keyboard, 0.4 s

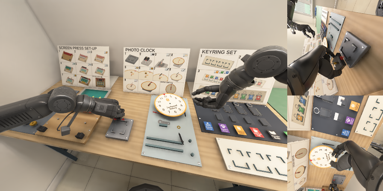R 227 303 313, -70 53 48, 44 85 -30, 17, tips 15 30 124, 24 63 125, 6 62 125, -10 40 66, -21 39 59. L -146 384 296, 14 81 57, -96 -3 27, 32, tips 16 -15 124, 14 -78 125, 6 -45 63, -10 -43 56, -22 -42 50. Base. Head 10 32. Camera 1254, -2 68 74, 100 3 0

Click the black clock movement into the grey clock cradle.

R> x1 L> d9 f14 s36 q1 x16
